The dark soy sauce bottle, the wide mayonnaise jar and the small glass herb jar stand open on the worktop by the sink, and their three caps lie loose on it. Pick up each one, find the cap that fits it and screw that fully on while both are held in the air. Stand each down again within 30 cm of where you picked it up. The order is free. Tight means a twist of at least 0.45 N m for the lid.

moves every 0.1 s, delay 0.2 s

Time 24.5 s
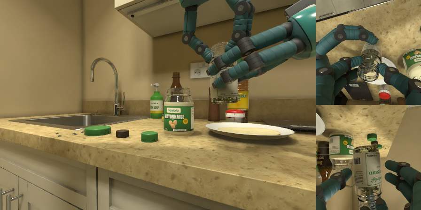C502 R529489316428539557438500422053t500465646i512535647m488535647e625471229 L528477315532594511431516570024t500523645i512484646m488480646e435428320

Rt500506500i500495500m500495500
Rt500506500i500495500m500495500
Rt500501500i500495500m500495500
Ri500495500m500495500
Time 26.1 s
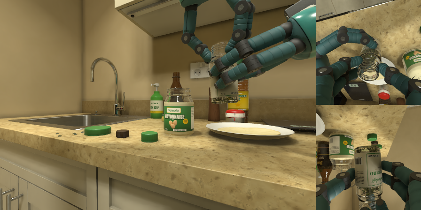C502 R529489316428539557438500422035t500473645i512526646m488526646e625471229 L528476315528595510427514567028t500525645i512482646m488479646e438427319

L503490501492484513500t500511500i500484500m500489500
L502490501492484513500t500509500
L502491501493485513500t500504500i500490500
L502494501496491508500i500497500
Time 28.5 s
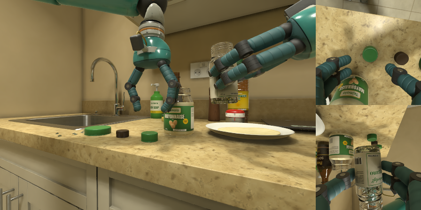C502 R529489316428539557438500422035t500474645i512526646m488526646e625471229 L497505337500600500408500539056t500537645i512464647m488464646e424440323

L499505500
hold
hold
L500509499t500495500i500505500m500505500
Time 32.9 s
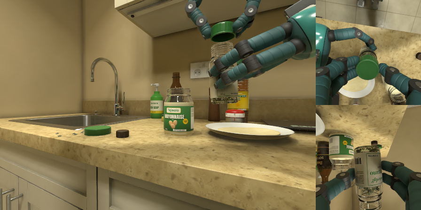C502 R529489315428539557438500422035t500473645i512526646m488526646e625471229 L528468314500600500408500539029t500524645i512478646m488477646e454421315

L501506503500501500500
L501506503500507500500
L501506502500516500500
L500505501500526500500
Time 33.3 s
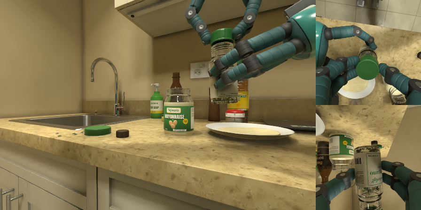C502 R529489316428539557438500422035t500473645i512526646m488526646e625471229 L528471315500600500409500540029t500524645i512478646m488477646e454422316

L499504500500530500500
L499502500500521500500
L500500500
hold
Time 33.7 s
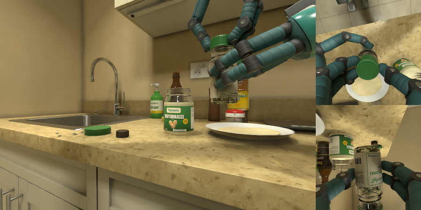C502 R529489316428539557438500422035t500473645i512526646m488526646e625471229 L528473315500600500431500572029t500524645i512478646m488477646e454426319

Rt500528489
L500501500
L500504500
L500507500500503500500
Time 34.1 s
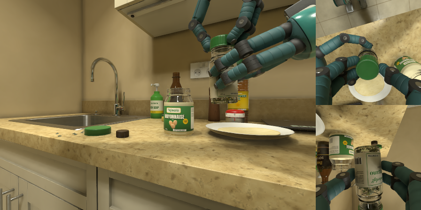C502 R529489315428539557438500422035t500473645i512526646m488526646e625471229 L528473315500600500431500573029t500524645i512478646m488477646e454426319

L500505500500515500500e500501501
Rt500530488m500478493 L500502501500530500500
L500501501500543500500
L500502501500552500500
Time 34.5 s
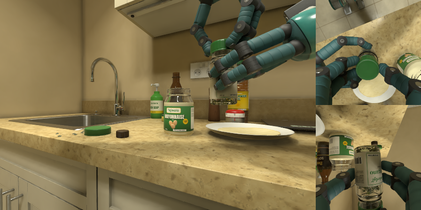C502 R529490316428539557438500422035t500473645i512526646m488526646e625471229 L528474315500600500444500583029t500524645i512478646m488477646e454427319

L500502501500555500500
L500501500500555500500
L501501500500555500500
L501501500500555500500e504508504
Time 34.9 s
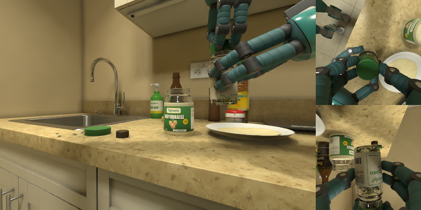C502 R529490316428539557438500422035t500474645i512526646m488526646e625471229 L528474316500600500527500596029t500524645i512478646m488477646e455432323

L501501500500555500500
L501501500500556500500
L501502500500556500500
L500501500499555500500e501502501
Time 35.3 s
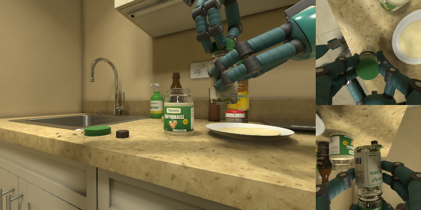C502 R529490316428539557438500422035t500474645i512526646m488526646e625471229 L529474316500600500589500545029t500524645i512478646m488477646e457437325

L500501500499555500500
L500500499500555500500e500498499
L501502499500555500500e501499499
L501501500500556500500e501501500
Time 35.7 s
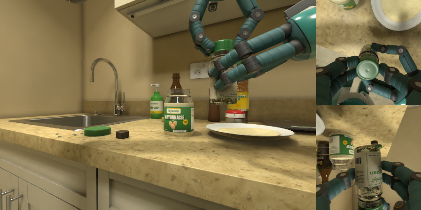C502 R529490316428539557438500422035t500474645i512526646m488526646e625471229 L529475315500600500594500465029t500524645i512478646m488477646e458438325

L500501500500556500500e500500500
L500500499500555500500
L500500499499554500500e499498499
L500501500499554500500
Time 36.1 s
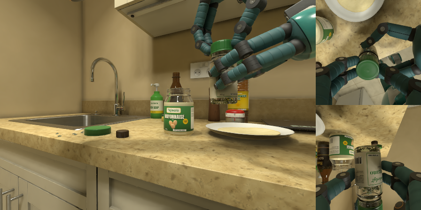C502 R529490316428539557438500422035t500474645i512526646m488526646e625471229 L529474315500600500537500407029t500524645i512478646m488477646e458438325

L500500499500550499500e500502501
L499501499500544500500e498498499
L499500500500536500500
L500500500499530500500e500502501
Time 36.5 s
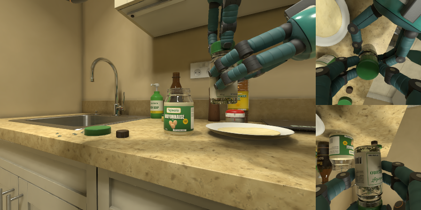C502 R529490315428539557438500422035t500474645i512526646m488526646e625471229 L529475315500600500471500404029t500524645i512478646m488477646e458438325

L500500500499525500500
L500500500500522500500
L500501499500520500500e499496498
L500500499500519500500
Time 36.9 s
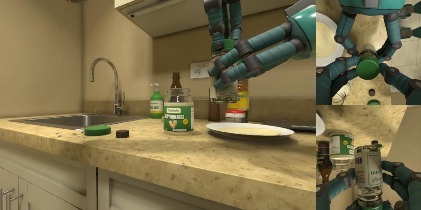C502 R529490316428539558437500422035t500474645i512527647m488526647e625471229 L529475315500600500434500425029t500524645i512478646m488477646e458438325

L499499500500515500500
L499500500499511501500e501500500
L500501500499509501500
L500500500500508500500
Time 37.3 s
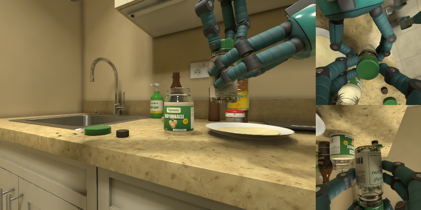C502 R529489316428539558437500422035t500475645i512528647m488527647e625471229 L529474315500600500417500444029t500524645i512478646m488477646e457437325

L500500500500508500500
L500500500500508500500
L500500500500508500500
L500500500500508500500
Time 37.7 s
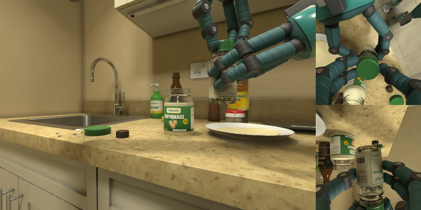C502 R530490316429539558437500423035t500475645i512528647m488527647e625471229 L529475315500600500412500452030t500524645i512478646m488477646e457438325

R500500500500500500500 L500500500500500500500
hold
hold
hold
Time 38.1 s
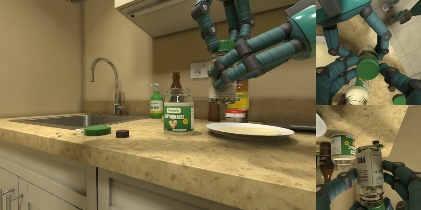C502 R530490316429539559436499423035t500476644i512528647m488528648e625470229 L529475315500600500412500453029t500524645i512478646m488477646e457438325

hold
hold
hold
Rt500526489i500476492
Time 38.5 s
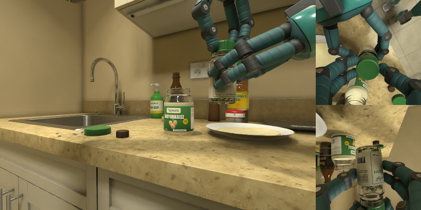C502 R530490316429539559436499423035t500476644i512528647m488528648e625470229 L529475315500600500412500453029t500524645i512478646m488477646e457438325

Rt500513496i500488497m500488496 L499500501
Rt500488501i500510500m500510499 L497500502
Rt500472501i500523500m500524499 L495500503
Rt500469501i500526499m500525499 L488500508
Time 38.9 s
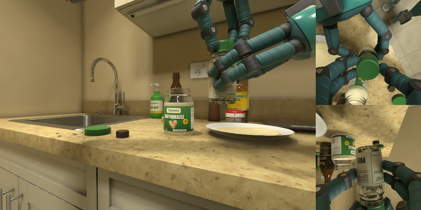C502 R530490316429539559436500423038t500474644i512529647m488530647e625470229 L528475315500600500411500453029t500524645i512478646m488477646e457438325

Rt500479500i500517499m500518499 L480500515500498500500
Rt500493499m500507499 L471502524500484500500
Rm500501500 L465505530500470501500e465502501
L465508531500460501500e465501499
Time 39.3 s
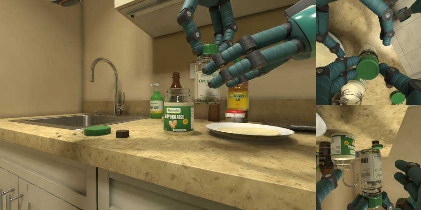C502 R530490316429539558437500423090t500445646i512553647m488553647e625471229 L520475322500600500416501445029t500524645i512478646m488477646e448440327

L469510530500456501500t500473488i500522492e468503498
L473510529500455501500e474502497
L475509529500455501500
L476506529501455500500
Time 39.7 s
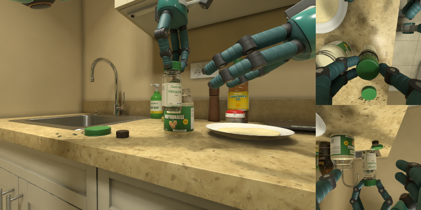C502 R530490316429539558437500423090t500446645i512553647m488553647e625471229 L506479335500600500466499406029t500524645i512478646m488477646e435441326

L477506529501455500500
L479505530501455501500
L480504530500455501500
L480502530501455501500e492499497
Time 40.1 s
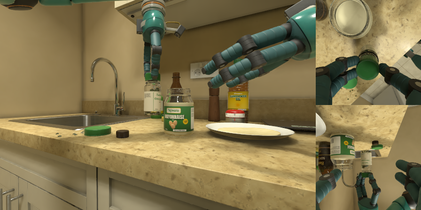C502 R530490316429539558437500423090t500446645i512553647m488553647e625471229 L496482348500600500533500405029t500524645i512478646m488477646e428442325

L480501530501455501500e494498497
L480501532501455500500e497500499
L479503533501455500500e499500500
L478503535501455501500
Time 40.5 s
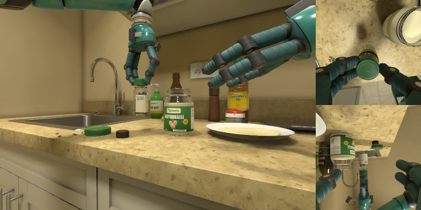C501 R530490316429539558437500423090t500446645i512553647m488553647e625471229 L488483362500600499585500448029t500524645i512478646m488477646e426443325

L478504536501456501500
L477510537501459501500
L478515535501464501500
L484520525501479500500
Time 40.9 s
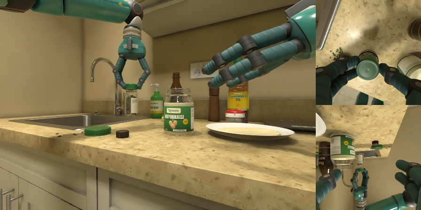C501 R530490316429539558437500423090t500446645i512553647m488553647e625471229 L478486378500600499599500511029t500524645i512478646m488477646e427444326

L492522513501493500500
L497518504
L500512500
L500506500
